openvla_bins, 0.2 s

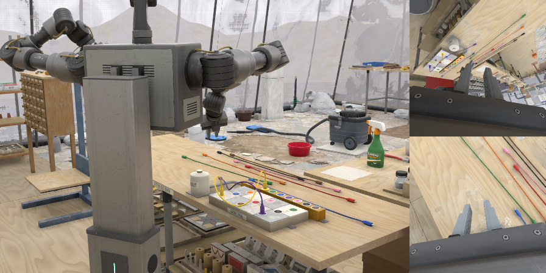R 33 -8 2086, -3 61 79, 96 -20 19, 24. L -397 -274 2041, 60 74 30, 25 -53 81, 24. Base. Camera 659, -2 -98 -21

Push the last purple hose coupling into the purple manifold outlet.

137 149 141 132 160 145 57 128 128 128 128 128 128 56 128 128 128
